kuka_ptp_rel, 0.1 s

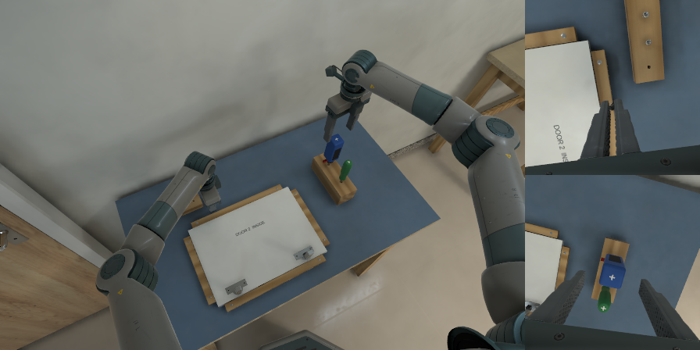R joints 82 36 -80 70 -98 93 20, 737 -309 264, 0 0 -100, 24 -97 0, 85. L joints 61 21 -72 68 -118 85 -38, 705 149 71, 1 0 -100, 99 14 1, 8. Torso joints 868. Base. Camera 187 144 1086, 49 -17 -85, -32 -95 1

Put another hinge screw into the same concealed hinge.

L: PTP_REL {A1 -0.68, A2 -0.02, A3 -0.48, A4 3.86, A5 -0.58, A6 1.06, A7 3.63}
L: GRIP(0.0)
